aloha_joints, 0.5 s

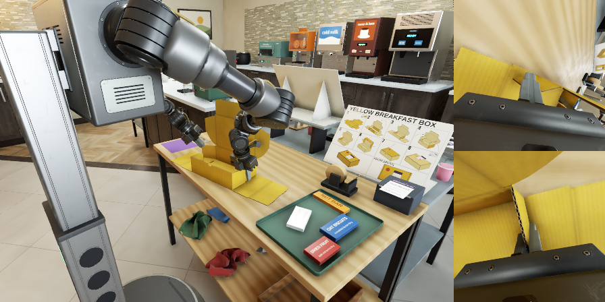R joints 60 15 -101 78 -52 -38 -42, 524 -105 797, 30 3 -95, 9 -100 0, 2. L joints 59 44 -110 90 -7 -13 -35, 540 219 833, 44 -47 -77, 28 -74 61, 0. Torso joints 876. Base. Camera -182 -748 1349, 61 68 -41, 73 -68 -2
[1.037, 0.764, -1.917, 1.565, -0.121, -0.226, -0.616, 0.00, 1.039, 0.264, -1.760, 1.359, -0.910, -0.668, -0.734, 0.02, 0.876, 0.000, 0.000, 0.000]

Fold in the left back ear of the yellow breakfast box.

[1.013, 0.681, -1.906, 1.739, -0.163, -0.561, -0.493, 0.00, 1.031, 0.258, -1.769, 1.334, -0.890, -0.648, -0.763, 0.00, 0.876, 0.000, 0.000, 0.000]
